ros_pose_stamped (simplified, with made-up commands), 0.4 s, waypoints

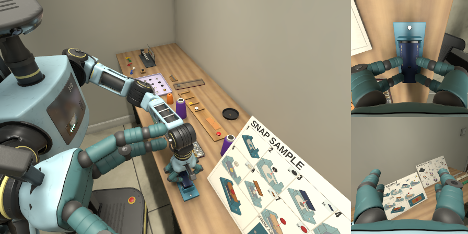R 408 -394 491, 100 -3 -7, -4 -97 -22, 112, tips 19 -66 131, 19 66 131, -19 66 131, -19 -66 131. L 459 -94 34, 0 0 -100, -96 -28 0, 20, tips 19 18 109, 19 -18 109, -19 -18 109, -19 18 109. Base. Camera 433 -515 703, 2 75 -66, 100 -6 -4
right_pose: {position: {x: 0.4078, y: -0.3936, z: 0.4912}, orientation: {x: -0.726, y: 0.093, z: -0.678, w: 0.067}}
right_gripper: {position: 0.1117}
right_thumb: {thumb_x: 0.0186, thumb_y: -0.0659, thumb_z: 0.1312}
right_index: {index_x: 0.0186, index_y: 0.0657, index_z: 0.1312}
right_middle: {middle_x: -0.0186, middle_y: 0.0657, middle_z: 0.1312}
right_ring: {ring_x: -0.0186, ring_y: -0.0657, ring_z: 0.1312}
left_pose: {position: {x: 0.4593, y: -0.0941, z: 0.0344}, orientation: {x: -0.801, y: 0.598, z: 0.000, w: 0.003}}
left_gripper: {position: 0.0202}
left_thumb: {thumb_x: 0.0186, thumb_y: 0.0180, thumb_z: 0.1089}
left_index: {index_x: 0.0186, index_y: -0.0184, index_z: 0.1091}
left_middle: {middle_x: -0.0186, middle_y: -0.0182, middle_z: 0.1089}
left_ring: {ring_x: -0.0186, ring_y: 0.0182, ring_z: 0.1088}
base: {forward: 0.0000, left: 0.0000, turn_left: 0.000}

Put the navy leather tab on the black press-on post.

right_pose: {position: {x: 0.4078, y: -0.3935, z: 0.4913}, orientation: {x: -0.726, y: 0.093, z: -0.678, w: 0.067}}
left_pose: {position: {x: 0.4588, y: -0.0944, z: 0.0102}, orientation: {x: -0.803, y: 0.596, z: 0.001, w: 0.003}}
left_gripper: {position: 0.0053}
left_thumb: {thumb_x: 0.0186, thumb_y: 0.0139, thumb_z: 0.1065}
left_index: {index_x: 0.0186, index_y: -0.0116, index_z: 0.1054}
left_middle: {middle_x: -0.0186, middle_y: -0.0124, middle_z: 0.1053}
left_ring: {ring_x: -0.0186, ring_y: 0.0113, ring_z: 0.1049}
base: {forward: -0.0001, left: 0.0001, turn_left: 0.000}
